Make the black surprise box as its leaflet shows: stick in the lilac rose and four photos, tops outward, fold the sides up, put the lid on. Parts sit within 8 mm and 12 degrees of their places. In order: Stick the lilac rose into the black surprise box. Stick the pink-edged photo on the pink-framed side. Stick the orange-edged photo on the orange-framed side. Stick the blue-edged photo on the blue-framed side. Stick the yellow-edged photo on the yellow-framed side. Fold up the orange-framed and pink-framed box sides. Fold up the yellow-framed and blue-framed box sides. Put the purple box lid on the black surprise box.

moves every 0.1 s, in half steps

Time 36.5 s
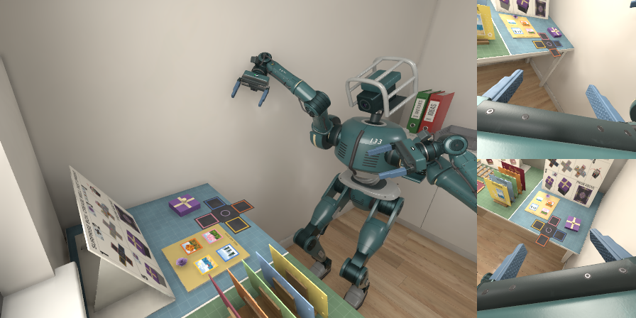C525 R509556510462566435408479532110e582555505 L616590438412543520509475596110e710620401

hold
B501501499
B505504496
B510508492
B515513487
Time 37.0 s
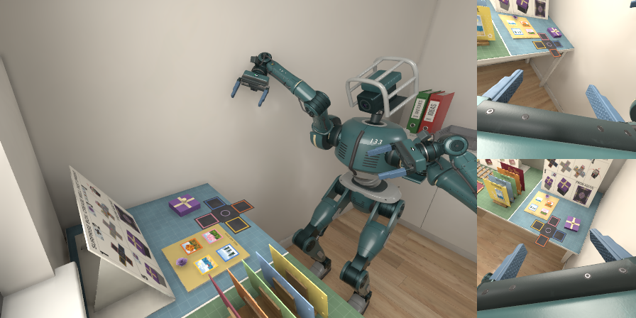C525 R508556510462566435408479533110e581555504 L614590436412543521510475596110e708620398

B519517483
B524521479
B528524476
B532527472
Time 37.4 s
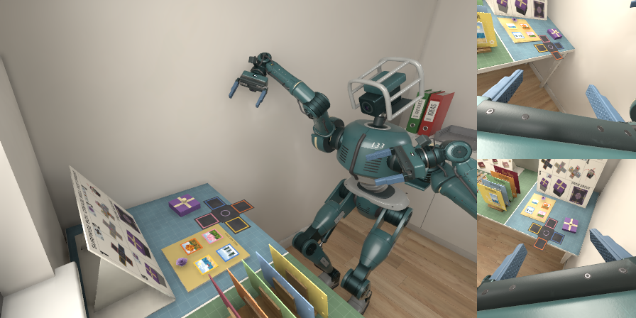C525 R505556506458566437410479539110e578555496 L607590426414543526516475596110e698620382

B535529469
B538531467
B541534465
B543536464
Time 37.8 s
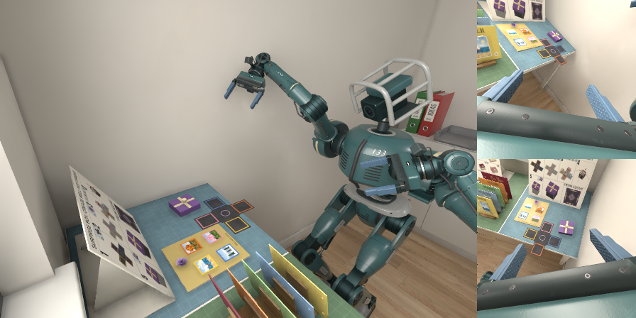C525 R500556500452565442414479547110e572555483 L593590411417543534525475594110e680620358

B544537462
B545537461
B545537461
B545537462
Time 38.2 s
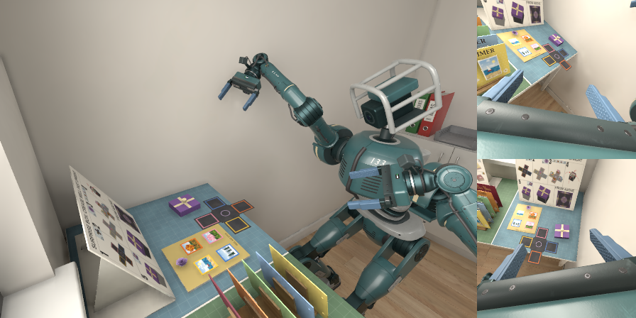C525 R493556494446566448420479557110e563555469 L576590395421543543536475590110e656620333

B544536462
B543535463
B540533465
B538531467
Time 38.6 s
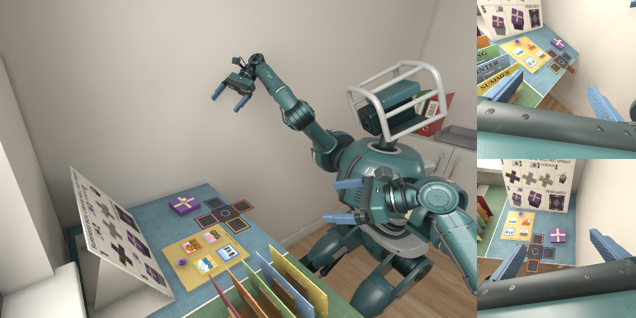C525 R487556490441566453426479564110e552555457 L559591383426543551544475586110e630620311

B535529470
B531527473
B527524476
B523520479
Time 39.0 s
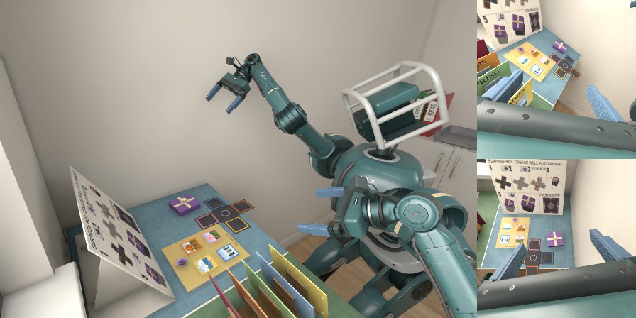C525 R481556486437566459433479571110e544555448 L542591372431543558552475581110e609620296

B519516483
B515512488
B510508492
hold
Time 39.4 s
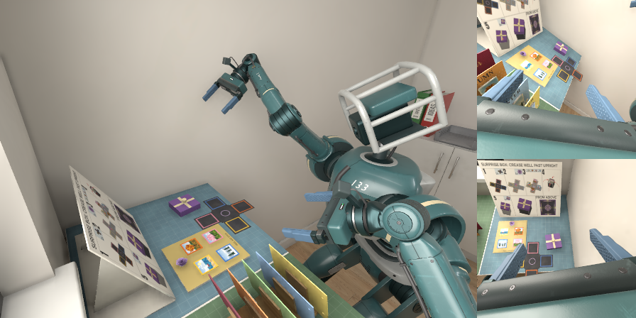C525 R477556484435566462435479573110e539555444 L535591369433543561556475579110e598620290

hold
hold
hold
hold
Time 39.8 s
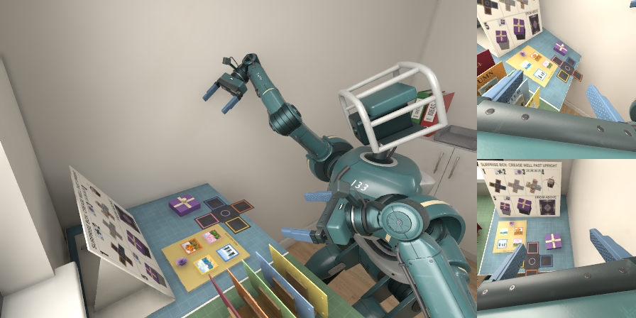C525 R478556485435566462436479574110e539555444 L535590369433543561556475579110e598620290

hold
R508478519510514497485 L499500498499500498460
R517454538522530492500e514482504 L496502495496500498460
R530428553532546488500e511484507 L495504491493500498460
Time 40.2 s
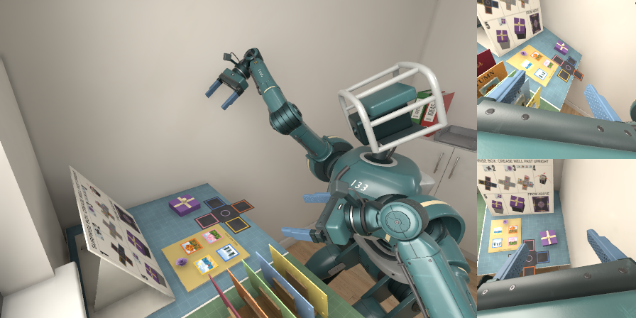C525 R479551489434570473443475578097e540553445 L534591368434545560556476580098e598620290

R539416558538560486500e504490507 L494504487492500497460
R544416555541566489500 L490506482488500495460
R546422545539566493500 L487508479485500495460
R551422538539570496500 L483510477484500493460
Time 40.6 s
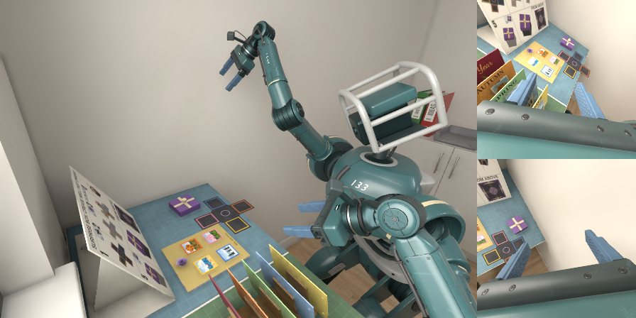C525 R489534500440576524478455587095e541552446 L533592365435552556555481581062e596617290

R554422533540574497500 L483510477482500491460
R554426523543574501500 L484510475482500491460
R553434513539570503500 L484508472482500491460
R549440503539566506500 L484510472481500490464
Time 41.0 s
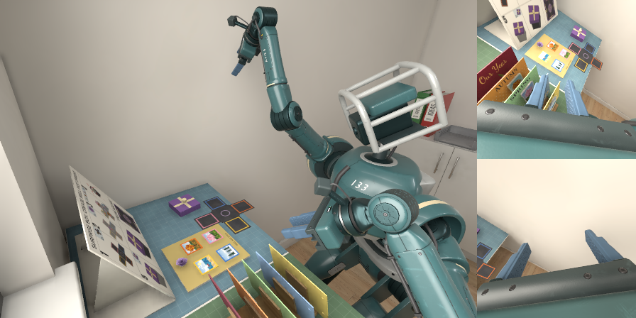C525 R499519505462564567517434573095e540553446 L530594360439561550554487583031e592614290

R547444497541566507500 L484510475481500490500
R543448489545568509500 L484510475481502490500
R543452482547568509500 L485508473481502490500
R538458473547564509500 L486508475484502490500
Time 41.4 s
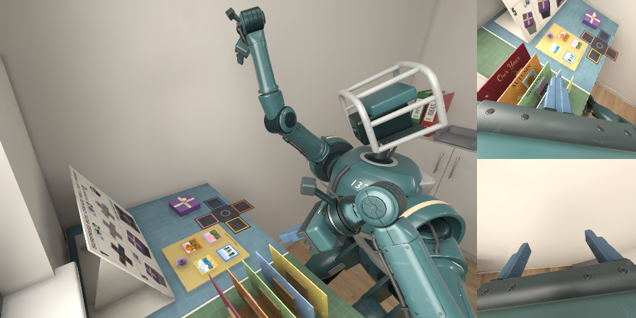C525 R510506502506533594551418525095e535558448 L526596354445573540555496583000e587611292

R529466470547560509500 L487508479488502492500
R523472462553562510500 L490506482489502493500
R518478456557564509500 L491504487491500492500
R509488453556560507500 L494502490493500495500
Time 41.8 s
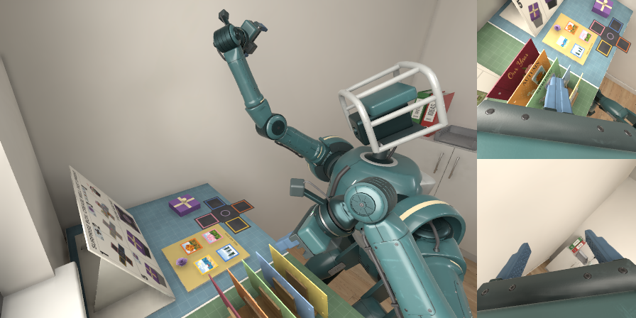C525 R515500495542503591557421476095e528564453 L524598350450579535556499583000e583609293

R502498453554554504500 L495504494496500498500e502492499
R495510451555552503500 Le507492496
R486522449559554502500 L499500498
R477540446562556499500
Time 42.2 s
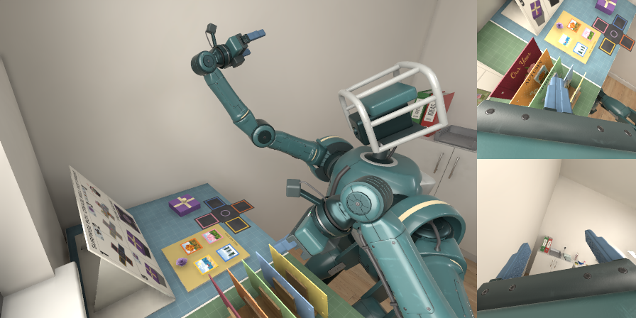C525 R514501483577469555535449422095e521574462 L523598349451581533556500583000e584608292

R475556443562556499500
R478572443562554502500
R485582445561552503500
R493594443562552508500
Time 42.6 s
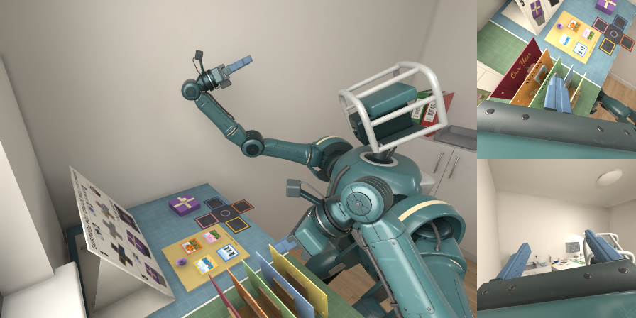C525 R510515470589455503499492400095e515591477 L523598349451581533556500583000e584608292

R503604439564550511500
R514612436565548515500e512560597
R518616435567544519500e520548591
R519620436566542522500e523534583
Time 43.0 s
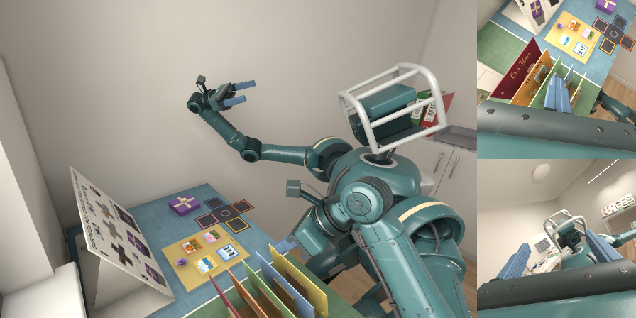C525 R511539456585474454464537414095e517604496 L523598349451581533556500583000e584609292

R519622436566540522500
R514626443566538522500
R509626453566536522500
R502628462566538522500
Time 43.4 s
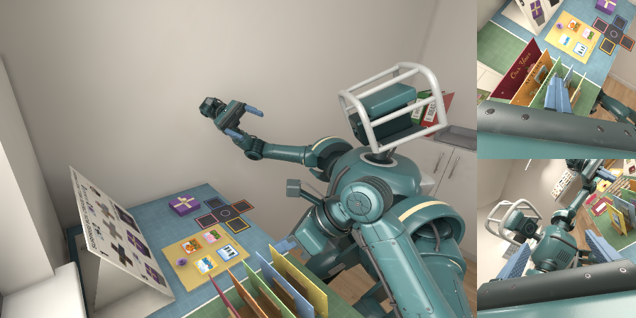C525 R514566444569515429438563454095e523609510 L523598349451581533556500583000e584609292

R494632471568540524500
R486632486565544524500
R479632503563546525500
R470634520562548526500
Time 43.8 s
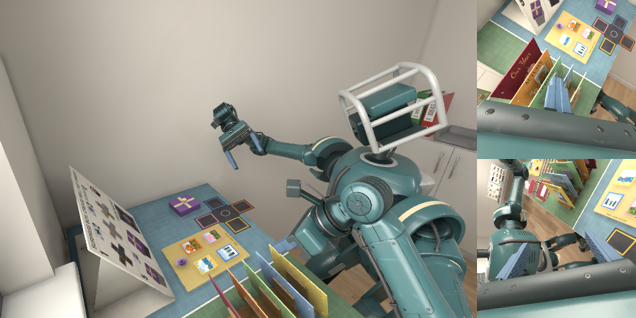C525 R511594440539560430421561508095e529608522 L523598349451581533556500583000e584609292

R462632535559552529500
R458626552554554533500
R458616565548556538500
R464606572538556544500
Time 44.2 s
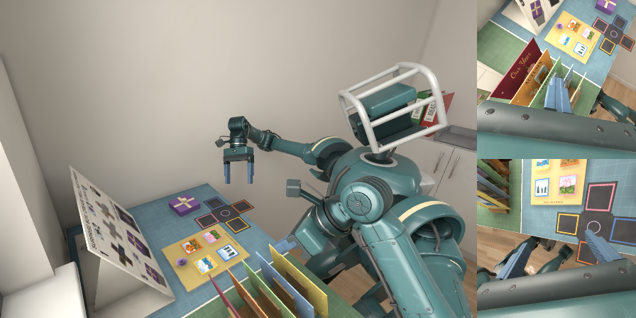C525 R503622451498588453424529558095e539608533 L523598349451581533556500583000e584608292

R473594573525552547500
R491570555511540543500
R505546530499526535500
R508522512497512521500
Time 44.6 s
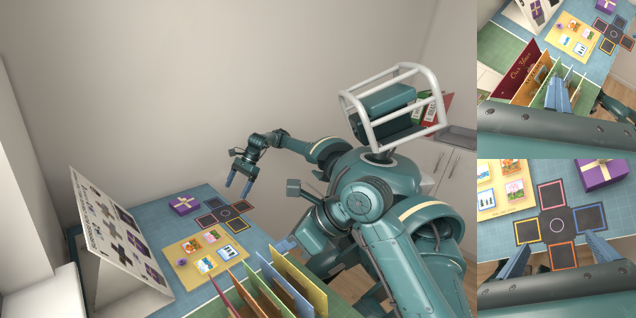C525 R500636461462587468440503580095e555608545 L523598349451581533556500583000e584608292

hold
hold
R499500498
R500502500
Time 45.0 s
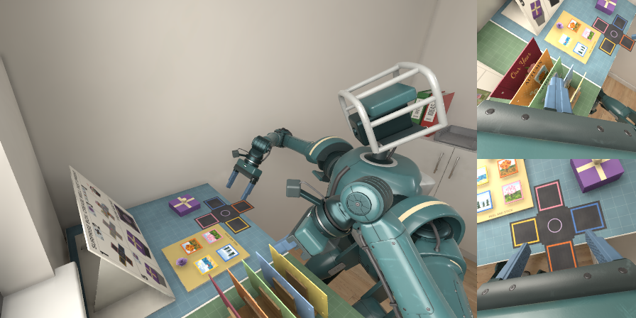C525 R501638462456584469442500582095e557608546 L523598349451581533556500583000e584608292

R500518497
R499536496
R500556494
R500564494
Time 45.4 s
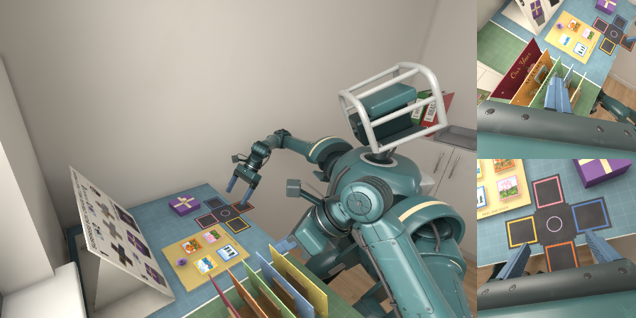C525 R501645461456584469442500582095e557610546 L523598349451581533556500583000e584608292

R502560496
R500546497
R500530500
R500516500
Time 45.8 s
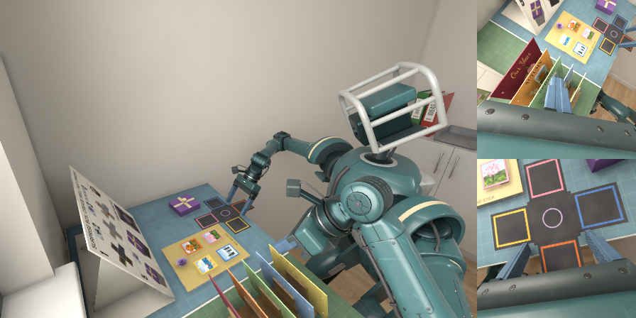C525 R501655461456584468442500582095e558612546 L523598349451581533556500583000e584608292

hold
hold
R500504500500500500472
L500500500
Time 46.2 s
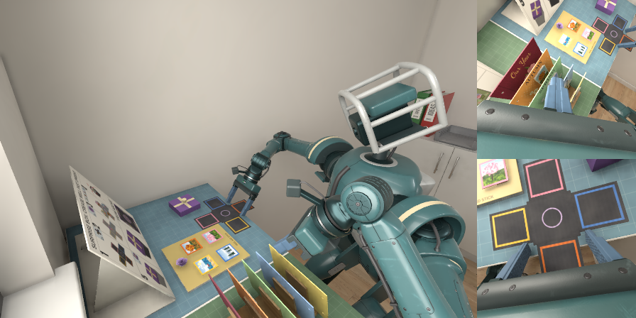C525 R501656461455584468442500581093e558612546 L523598349451581533556500583000e584608292

hold
R500506500502500499500
hold
hold
R500504500
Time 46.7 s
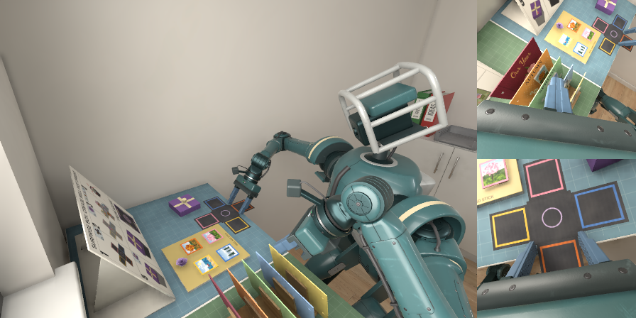C525 R501656461455584468442500582072e558612546 L523598349451581533556500583000e584608292

R497504500
R494502500502498499500
R486500496502496499500
R478498495500492500500e488500492
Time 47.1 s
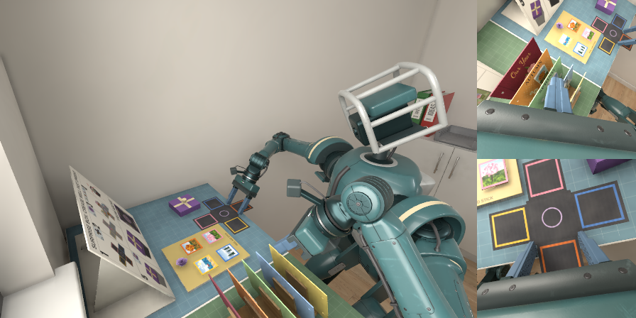C525 R499656460457584468440500580072e557613545 L523598349451581533556500583000e584608292

R478498495500492500500e489494496
R482498494500494500500e489496496
R489498496500496500500e495506497
Re500502500
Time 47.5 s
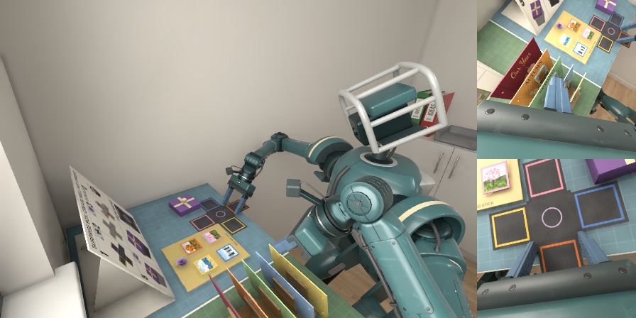C525 R496655460458584466437500578072e555613544 L523598349451581533556500583000e584608292

hold
hold
R500500500501500502511
hold
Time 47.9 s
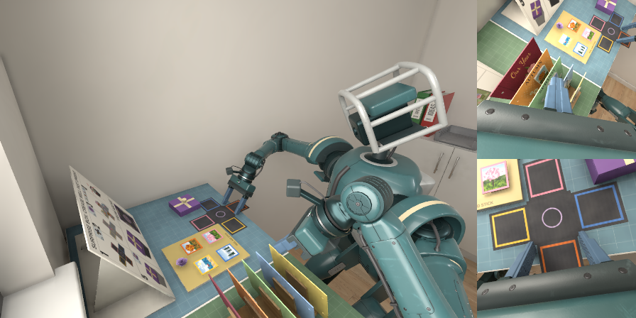C525 R496655460458584466437499578079e555613544 L523598349451581533556500583000e584608292

R500500500500500500500
hold
R500498500
R500490500
R500478497
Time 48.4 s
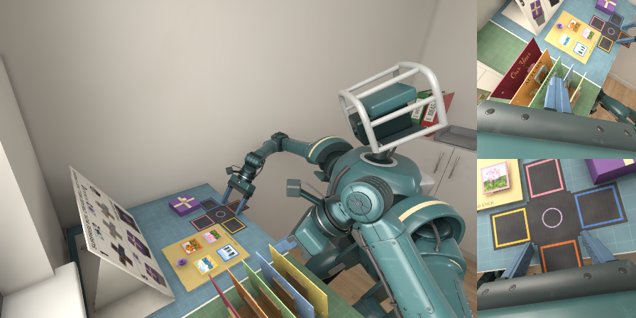C525 R496655460458584466437500578083e555613544 L523598349451581533556500583000e584608292

R496464493
R493456482498502501500
R482460460498504501500
R472474437498504501500
